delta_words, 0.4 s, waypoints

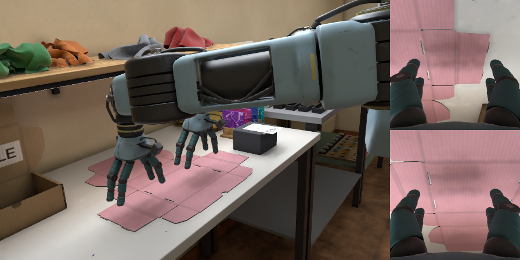R -13 358 916, -7 100 5, -62 0 -79, 112, tips 19 -66 131, 19 66 131, -19 66 131, -19 -66 131. L -159 365 742, 0 100 0, -62 0 -78, 112, tips 19 66 131, 19 -66 131, -19 -66 131, -19 66 131. Base. Camera 428, -2 30 96, 100 5 0

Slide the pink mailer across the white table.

R left 11 down 6 near 3 tipaway 1 tipleft 1t500500500i500500500m500500500r500500500 L right 0 tipaway 0 B500500500
